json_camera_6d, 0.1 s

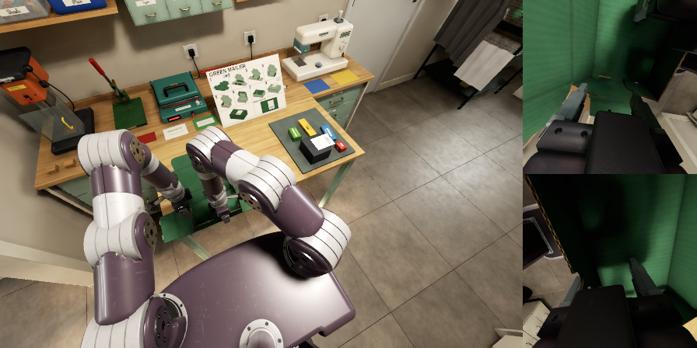R -165 172 915, 0 52 85, -41 -78 48, 68. L -314 139 862, -1 52 86, 42 78 -47, 80. Base. Camera 878, 0 -54 -84
{"right": {"position": [-0.165, 0.172, 0.915], "rotation": [-0.910, 0.353, -0.217, -0.414, -0.775, 0.477], "gripper": 0.068}, "left": {"position": [-0.314, 0.139, 0.862], "rotation": [0.908, -0.352, 0.226, 0.418, 0.780, -0.466], "gripper": 0.080}, "base": [0.000, 0.000, 0.000]}

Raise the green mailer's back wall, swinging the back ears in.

{"right": {"position": [-0.164, 0.178, 0.923], "rotation": [-0.909, 0.359, -0.212, -0.417, -0.758, 0.502], "gripper": 0.068}, "left": {"position": [-0.312, 0.147, 0.864], "rotation": [0.908, -0.352, 0.227, 0.419, 0.762, -0.495], "gripper": 0.079}, "base": [0.000, 0.000, 0.000]}
